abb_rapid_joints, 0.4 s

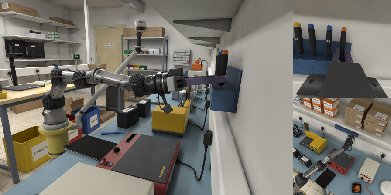R joints -27 40 39 15 126 22 -125, 699 440 353, 70 70 16, 71 -71 -1, 16. Camera 1025 59 408, -87 43 -24, 44 90 2
MoveAbsJ [-27.1,40.1,39.3,14.5,125.9,22.0,-124.8], vmax, fine, tool0;
g_MoveTo 15.7;

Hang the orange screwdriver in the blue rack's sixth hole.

MoveAbsJ [-27.1,40.1,39.2,14.5,125.8,22.0,-124.7], vmax, fine, tool0;
g_MoveTo 31.7;
